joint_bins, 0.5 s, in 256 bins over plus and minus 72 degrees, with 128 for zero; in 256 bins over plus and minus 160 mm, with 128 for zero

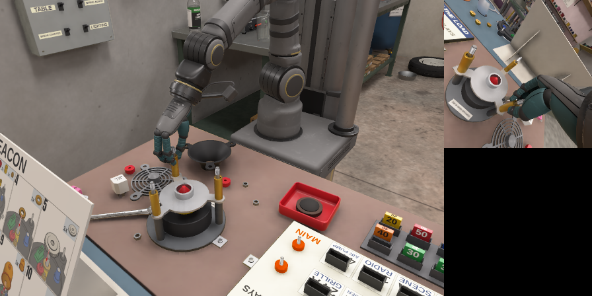R joints 19 0 21 116 -6 26 5, 494 12 115, 1 -4 -100, 100 0 1, 8, tips 12 28 104, 20 48 105, 5 48 106. Torso joints 487. Base. Camera 852 441 470, -65 -55 -52, -64 77 -2

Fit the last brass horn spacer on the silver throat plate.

128 128 128 128 128 128 128 37 128 120 130 129 133 129 128 133 130 128 128 128 128
